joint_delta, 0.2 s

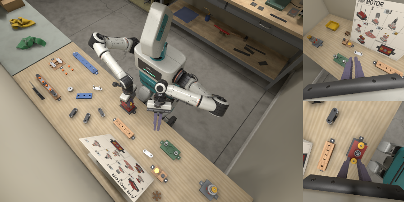R joints 127 10 -109 103 -56 73 159, 357 11 105, 0 0 -100, -97 -23 0, 29. L joints 141 54 -106 129 -86 101 102, 410 287 223, 47 33 -82, 57 -82 0, 9. Torso joints 287. Base. Camera 700 456 1151, -38 -29 -88, -65 76 3

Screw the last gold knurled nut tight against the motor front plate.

R504501504497505506497500 L500500500500500500500501 B500500500
